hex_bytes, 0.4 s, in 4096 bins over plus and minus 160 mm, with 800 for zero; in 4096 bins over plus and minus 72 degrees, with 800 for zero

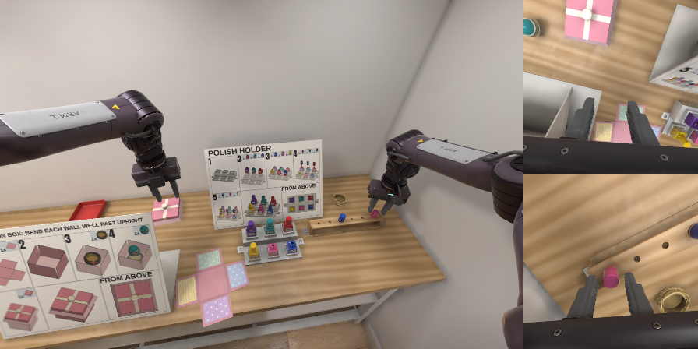R 413 612 479, 0 100 -1, -97 0 25, 34. L -283 484 434, 0 100 0, 95 0 31, 40. Base. Camera 698, 0 68 74, 100 0 0

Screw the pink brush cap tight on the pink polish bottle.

8018008C3800800800B16800800800800800800A2B800800800
